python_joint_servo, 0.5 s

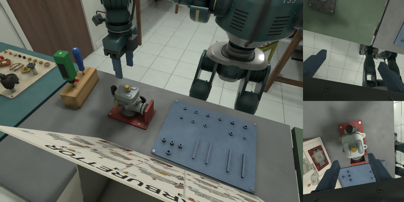R joints 117 63 -106 95 -78 96 -59, 460 -365 217, 1 0 -100, -100 1 -1, 60. L joints 140 77 -108 113 -66 114 -140, 331 366 307, 0 0 -100, 0 -100 0, 110. Torso joints 352. Base. Camera 861 -113 563, -63 -25 -73, -37 93 0
right.servo_j([2.036, 1.108, -1.857, 1.652, -1.362, 1.680, -1.030])
right.gripper.move(0.060)
left.servo_j([2.451, 1.339, -1.882, 1.980, -1.155, 1.988, -2.442])
left.gripper.move(0.110)
torso.move(0.352)
base.move(0.000, 0.000, 0.000)

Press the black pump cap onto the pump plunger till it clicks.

finish()
